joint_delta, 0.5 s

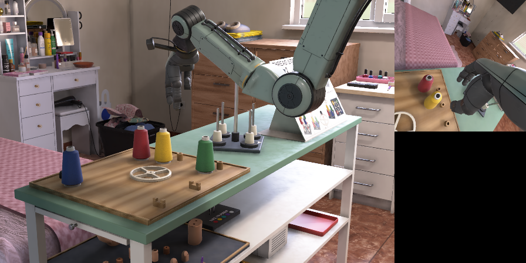R joints 0 14 108 -27 -94 39, 627 -73 185, 2 0 -100, 68 -73 1, 58, tips 19 18 148, 31 95 150, 8 95 150, -13 49 79. Torso joints 752. Base. Camera -245 1083 464, 55 -80 -25, -82 -57 1

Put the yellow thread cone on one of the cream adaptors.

R468492447485536550501t500500500i500500500m500500500r500500500 B500500500
